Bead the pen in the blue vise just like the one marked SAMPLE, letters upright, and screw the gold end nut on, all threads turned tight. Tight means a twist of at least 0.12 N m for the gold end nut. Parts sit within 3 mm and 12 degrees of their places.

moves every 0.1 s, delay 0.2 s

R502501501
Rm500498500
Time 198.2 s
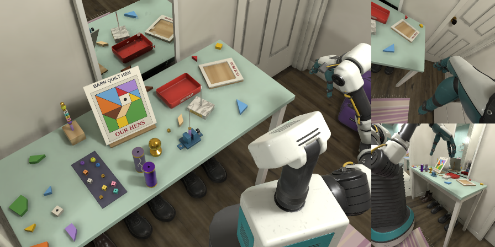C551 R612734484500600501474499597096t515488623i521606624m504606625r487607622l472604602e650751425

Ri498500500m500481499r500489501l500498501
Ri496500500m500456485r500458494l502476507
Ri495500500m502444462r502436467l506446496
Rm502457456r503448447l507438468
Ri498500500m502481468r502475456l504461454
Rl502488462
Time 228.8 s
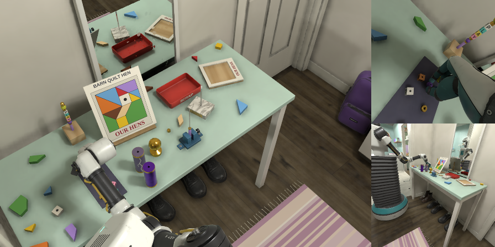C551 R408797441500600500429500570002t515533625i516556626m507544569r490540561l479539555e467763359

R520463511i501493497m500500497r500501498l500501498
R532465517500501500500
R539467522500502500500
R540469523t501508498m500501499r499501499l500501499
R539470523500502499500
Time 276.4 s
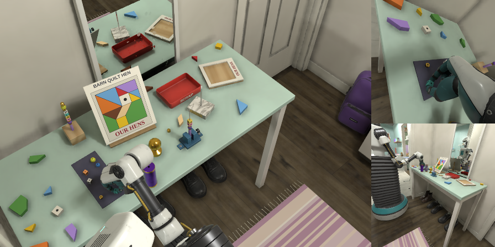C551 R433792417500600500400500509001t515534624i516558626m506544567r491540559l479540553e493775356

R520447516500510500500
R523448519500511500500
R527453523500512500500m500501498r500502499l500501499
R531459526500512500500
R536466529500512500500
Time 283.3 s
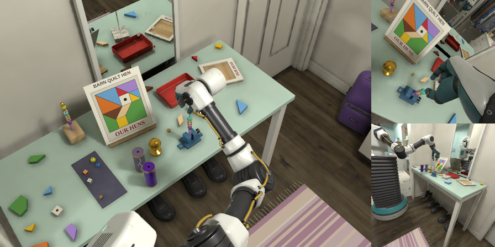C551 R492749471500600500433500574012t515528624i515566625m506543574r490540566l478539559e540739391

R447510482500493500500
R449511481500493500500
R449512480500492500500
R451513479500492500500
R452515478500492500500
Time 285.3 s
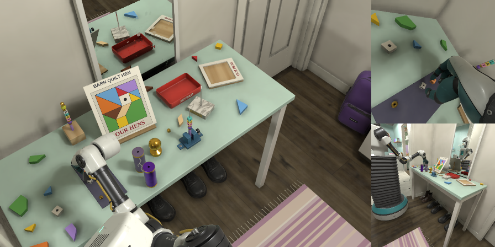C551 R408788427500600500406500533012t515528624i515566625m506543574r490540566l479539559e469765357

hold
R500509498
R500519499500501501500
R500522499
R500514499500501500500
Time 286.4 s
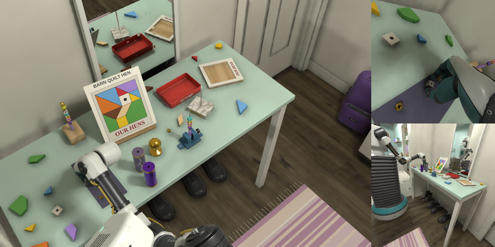C551 R407797427500600500406500534011t515529624i515566626m506543574r490540566l479539559e470767355

Rt500503500i501493499
Rt500503500i501493499
Ri501494500
Rt500499500i500499500
Rt501504499i501495498m500500499
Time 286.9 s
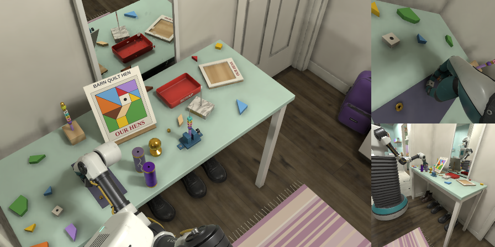C551 R407797427500600500406500534004t515533624i516560626m506543574r490540566l479539559e470767355

Rt501508497i502491496m500500497r500500497l500501498
Rt501511497i502489496l501500497
Ri501491497m500500497r500500497
Ri501491497m500500497r500500497l501500497
Rm500500497r500500497
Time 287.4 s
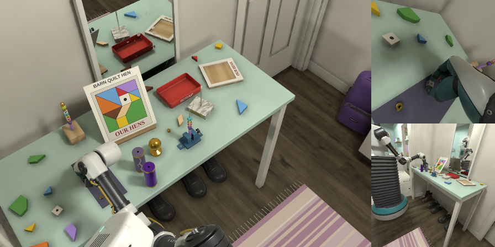C551 R408797427500600500406500534002t515534624i516558625m506544571r490540563l479539557e470767355

Rm500500497r500500497l500500498
Rm500500497r500500497l500500498
R501496500
R504483501t501510497m500500497r500501498l500501498
R509468504500502500500
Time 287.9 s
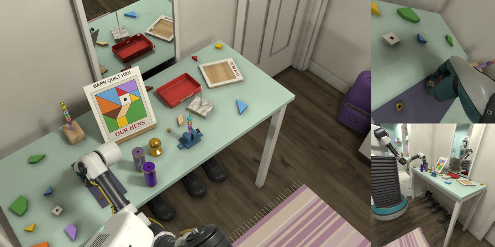C551 R408796427500600500406500534002t515534624i516558625m506544567r491539559l479539553e470767355

R521460510500504500500m500500497r499501499
R532461516500505500500
R539463519500506500500m500501498r499501499l500501499
R540464519500506500500
R541464519500506500500
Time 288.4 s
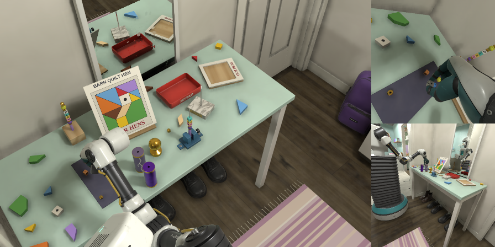C551 R422778434500600500409500542002t515534624i516558625m506545563r490541557l479541552e476766363

R541465520500506500500r500501499l500501499
R542466520500506500500
R542468521500507500500
R543470521500507499500r500502499
R544473521500506499500
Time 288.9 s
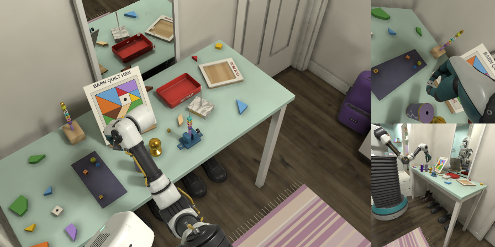C551 R441762444499600500414499551002t515534624i516558625m506545563r490542556l478542551e494762378

R546476522500506500500
R547478523500507500500
R548481523499507500500
R548484523500507500500
R549487524500506500500
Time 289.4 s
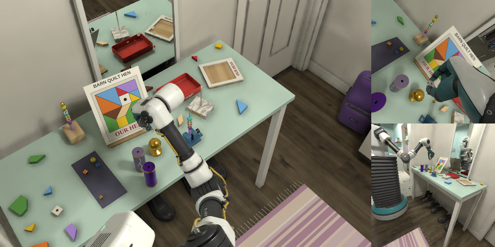C551 R468750458500600500421500562002t515534624i516558625m506545563r490543555l478542551e519751389

R550489524500506500500
R550490524500506500500
R547491523501506500500
R538493518501505500500
R528494513501504500500
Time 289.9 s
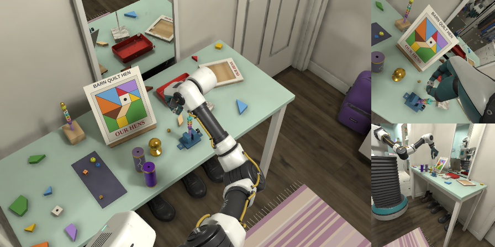C551 R491746469500600500428500569002t515534624i516558625m506545563r490543555l478542551e541737392

R514496506
hold
hold
hold
R500500498500501500500
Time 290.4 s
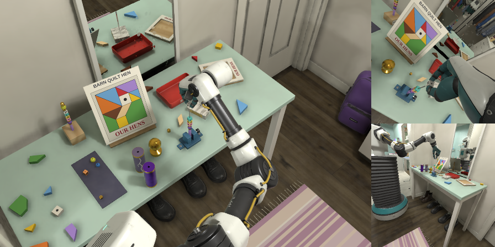C551 R499745473500600500430500571002t515534624i516558625m506545563r490543555l478542551e545733391

R500502498500502500500
R500503498500502500500
R499504498500502500500
R500504499500502500500
R500504499500502500500
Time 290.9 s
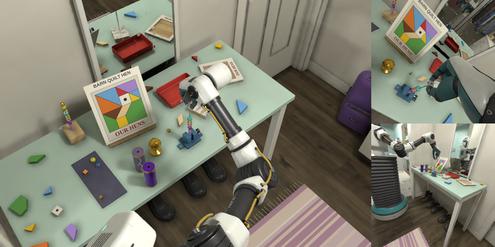C551 R499747473500600500432500573002t515534624i516558625m506545563r490543555l478542551e546734391

R500504498500502500500t502510497
R499504498
R500504498
R500504499
R500504499
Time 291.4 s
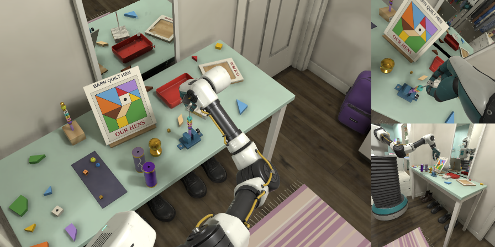C551 R499751473500600500434500575002t516534624i516558625m506545563r490543555l478542551e547735390

R500504498
hold
hold
hold
R499508499
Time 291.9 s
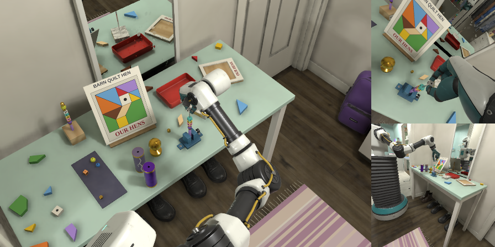C551 R499753473500600500434500575002t516534624i516558625m506545563r490543555l478542551e547736389

R499518499
R500521498
R500516498t501508498i501494498
R500508498t500503499i500498499
Rt500499500i500501500
Rt500496500i500503500
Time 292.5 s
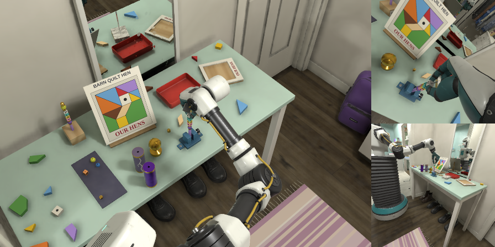C551 R499761473500600500434500575003t516534624i516559625m506545563r490543555l478542551e548739387

Rt500495500i500504500
hold
Rt500498500i499503500m500499503r500498502l500499502
Rt500499500i499502500m500498504r500499504l500499503
Ri499502500m500499507r500498507l501498506
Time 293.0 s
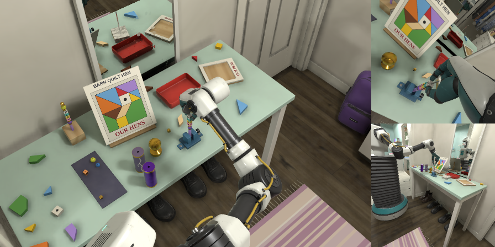C551 R499761473500600500434500575010t516529624i516563625m506545563r490543556l478542551e548739387

Rm500500504l500499504
Rm500500503r500499503
Rm500500502r500500502l500500502
Rm500500502r500500502
Rm500500502
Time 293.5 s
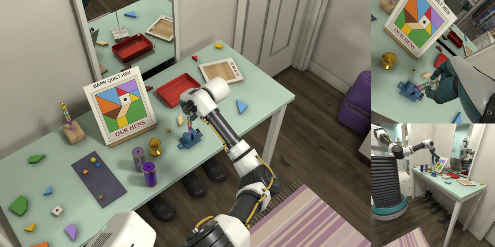C551 R499761473500600500434500575011t516529624i515566625m507543571r490541564l478540558e548738387

Rt499495501i499506501m500500502l501500501
Rt499483503i499519503m500500502r500499501
Rt499470501i499528501m500500502
Rt500467499i500530498m500500502r500499501l500499501
Rt500474497i501522496r500500501
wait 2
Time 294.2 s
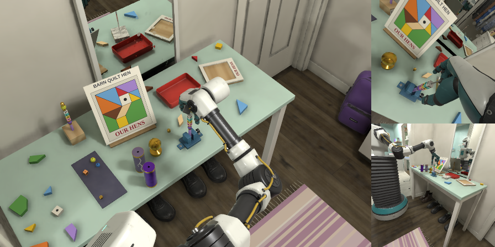C551 R499761473500600500434500575063t515493625i514601625m507543574r490540565l479539559e548738387

Rt501498500
R499495499t501505501i500495501
R499482499t500512501i500488501
R498469497t500515501i500487501
R489466489500497500500i500487494
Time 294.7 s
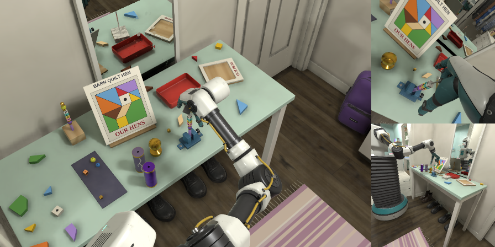C551 R499760473500600500434500575068t515490623i515602625m507543574r490540566l478539559e547738388

R477472480500494500500i500487486
R465486472500490500500t500502499i501488483
R459497468500489500500t500500497i501490488
R457504466500488500500t500505494i501490495
R458505466500488500500t501511486i501490499
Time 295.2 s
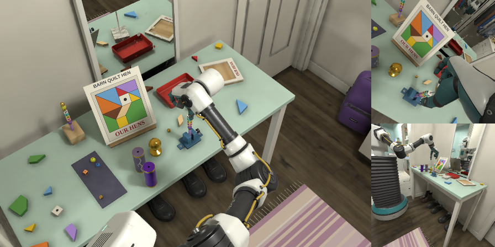C551 R488749465500600500427500568042t515504625i516579610m507543574r490540566l478539559e543740389

R458507465500488500500t501511484i501495500
R458509466500487500500t501509487i501495500
R459513467500487500500t500508494
R459516468500488500500t501509498i500497500
R460520468500488500500t500503499
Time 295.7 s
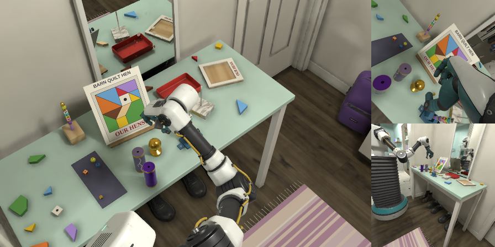C551 R466753448500600500414500550023t516517608i517568608m507543574r490540566l478539559e526753386

R462522468500487500500t500501499i500496499m500501498r500500498l501501499
R463525469500487500500t500503500i500499500m500501500r500500501l500500501
R464527470500488500500r500500501
R465529471500488500500t501504500i500502500r500500501l500500501
R465530471500488500500t500500499i500499500
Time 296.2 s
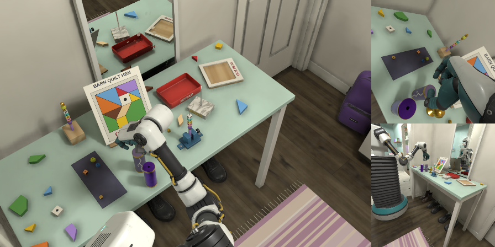C551 R446765432500600501405500530015t517524606i518564607m507544573r490540566l479539559e503767374

R466530472500488500500t500502499i500497499m500500499r500500498l501500498
R466531473500488500500t500501500i500499500m500500501r500500499l501500500
R466532473500488500500t500504500i500498499m500500499r500500499l500500499
R468530474500489500500t501501501i500502501m500500501r500500501l500500501
R477526481500492500500
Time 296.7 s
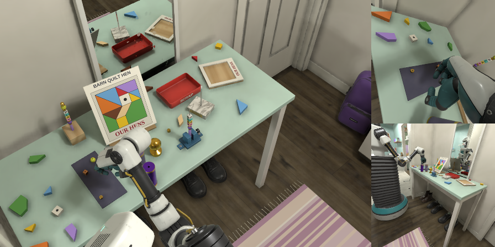C551 R428782418500600500400500509011t517528606i518564607m507544574r490540565l479539559e484772358

R487521488501495500500t500499500
R495512494i500501500
hold
hold
hold
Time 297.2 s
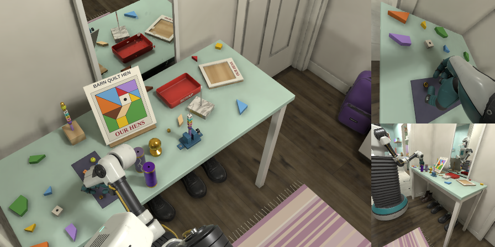C551 R420793412500600500400500498011t517528606i518565608m507544574r490540566l479539560e479773351

hold
R500509499
R500519499499500500500
R500521498
R500514499
R500507498
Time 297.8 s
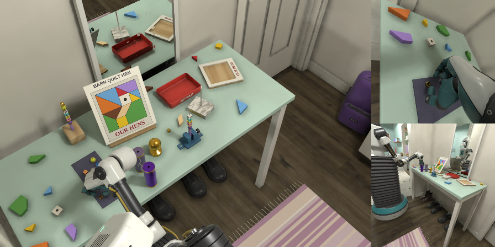C551 R420798412500600499400500498011t517528606i518566608m507544574r490540566l479539560e481774350

hold
hold
R500499499
Rt500505500i500495500
hold
hold
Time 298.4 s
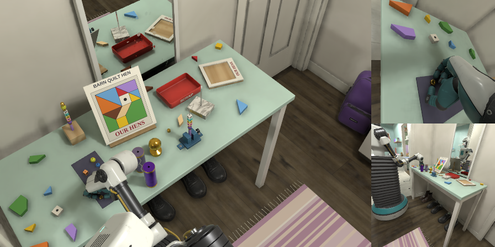C551 R420801412500600499400500498010t517529606i518565608m507544574r490540566l479539560e481774349

Ri500495500
Rt500501500i500495500
Rt500501500
Rt500503500
Rt500500499i500498499
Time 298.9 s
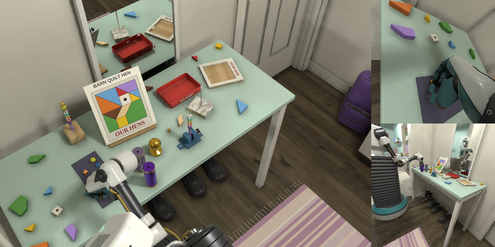C551 R420801412500600499400500498003t517533606i518559608m507544574r490540566l479539560e481774349

Rt501502498i501497498m500500497r500500497l500500498
Rl501500497
Rt501503499i501496499m500500497r500500497
R500499499m500500497r500500497l501501497
Ri500496499m500500497r500500497
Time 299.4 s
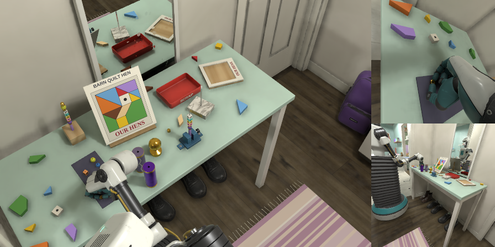C551 R420802412500600499400500498001t518534605i519558607m507544571r490540563l479539557e482774349

R500500498t499503499m500500497r500500497l500500498
Rt500504499m500500497r500500497l500500498
R500500499
Rm500500497r500501498l500501498
hold
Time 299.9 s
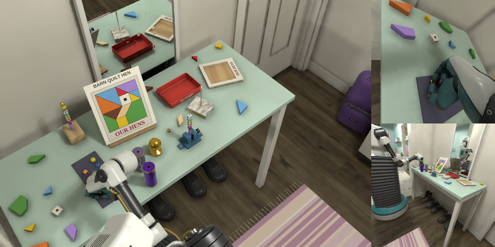C551 R420802412500600499400500498001t518534606i518557607m507544567r490540559l479540553e482774349

hold
R503483501500501499500r499501499l500501499
R507468505500503499500
R516457513501507500500
R525458518500511500500
R531457523500513500500
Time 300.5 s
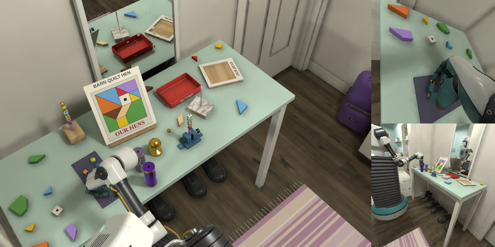C551 R423792414500600500400500503001t518534606i518557608m507544565r490541557l478541552e482773353

R532459525500513500500
R534462526500513500500
R536465527500514500500
R538470528500514500500
R539474529500513500500
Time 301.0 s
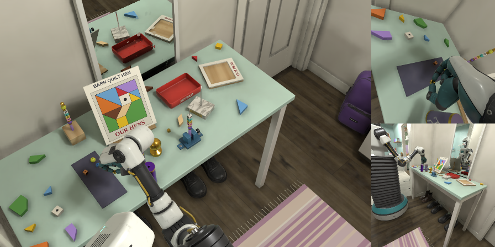C551 R438774426500600500403500524001t518534606i518557608m507544565r490541557l478541552e498769369

R540477531500513500500
R541478532500514500500
R542481532500514500500
R543484532500513500500
R543486533500513500500
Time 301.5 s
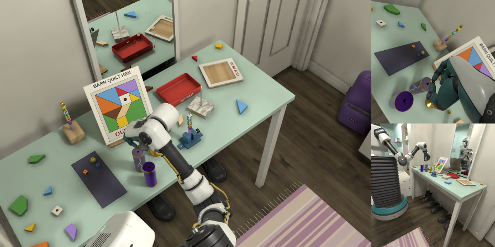C551 R459762442500600499412500547001t518534606i518557608m507544565r490541557l478541552e523758382

R543486533501513500500
R542487532501513500500
R543487532501514499500
R543487533500514499500
R541486532500513500500
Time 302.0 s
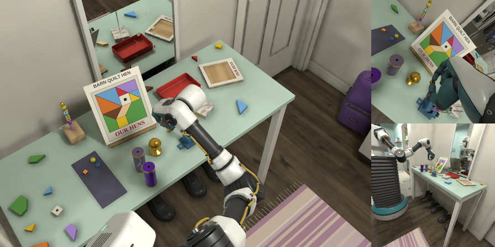C551 R482756460500600499425500566001t518534606i518557608m507544565r490541557l478541552e542743387

R533489525501510500500
R524491517501507500500
R512495508
R504497502
hold
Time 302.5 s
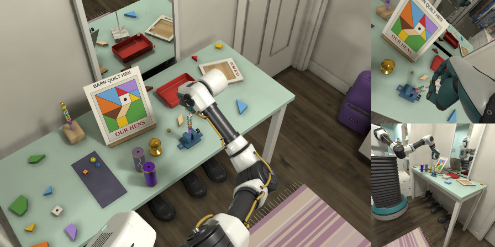C551 R499751473500600499438501579001t518534606i518557608m507544565r490541557l478541552e546736390

hold
R500499498
R500501499
R499504499500501500500
R499505499
R499505498
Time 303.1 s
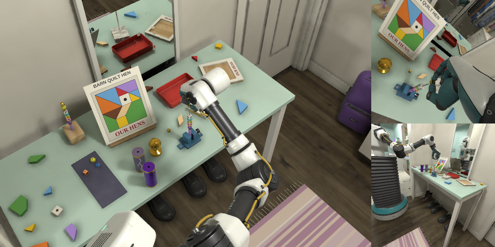C551 R499752474500600500438500579001t518534606i518557608m507544565r490541557l478541552e546736389

R500504499
R500504499
R500503499
R499503498
R499504498
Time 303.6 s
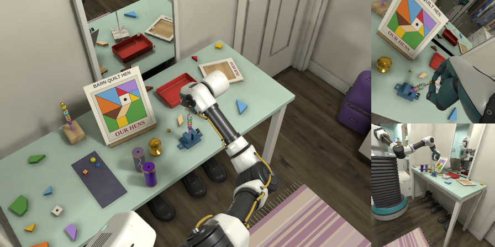C551 R499755474500600499439500579001t518535606i518557608m507544565r490541557l478541552e546737389

R499505498
R500503499
hold
hold
hold
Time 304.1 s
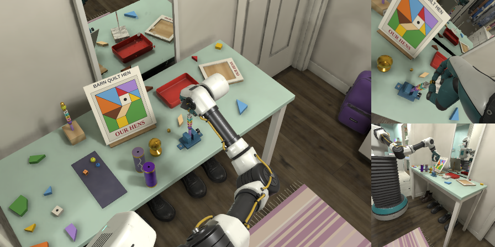C551 R499758474500600499439501579001t518534606i518557608m507544565r490541557l478541552e547738388

R499503499
R499509499
R500512499
R500509499t500502499r500501500
R499505499t500501500i500499500
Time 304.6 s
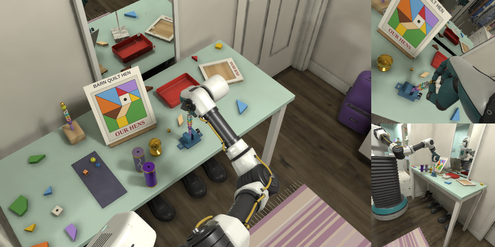C551 R499761474500600499439500579001t518534606i518557608m507544565r490541557l478541552e547739387

Rt500499500i500501500r500499500
Rt500497500i500504500r500499500
Rt500495500i499505500
Rt500493501i499508500m500499504r500500502l500500502
Rt500496500m500500506r500501504l500499503
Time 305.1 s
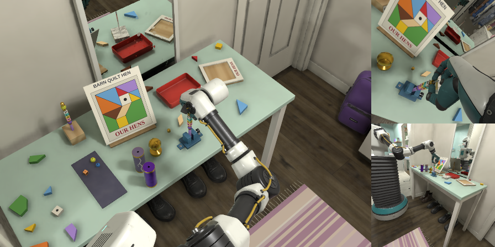C551 R499763474500600500439500579005t518532607i518559608m507544565r490541557l478541552e547740387

Rt500499500i500503500m500500506r500499506
Rt500502499m499500505r500499503l501497504
Rm499500504r500500502l501498503
Rr500500502l501499503
hold
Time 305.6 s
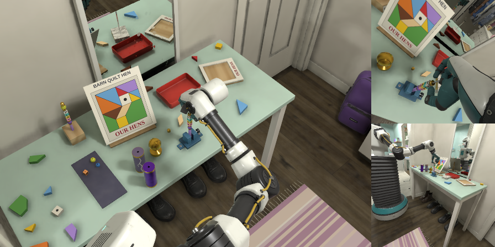C551 R499763474500600499439500579012t518528607i518566608m506543572r490540563l479539556e547740387

Rr500500502l500500502
Rr500500502
Rt500497505i499504506
Rt500487514i497516515
Rt500474518i497531516
Rt499466512i499534508
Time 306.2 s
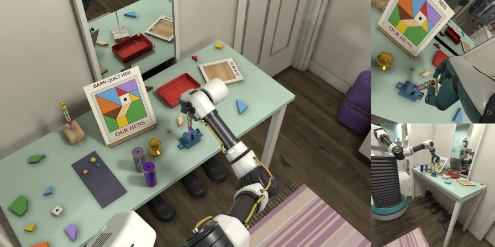C551 R499763474500600499439500579017t518525612i516571616m506544574r490540566l479539559e547740387

Rt499473504
Rt498485499
Rt498493498
Ri500501500
hold
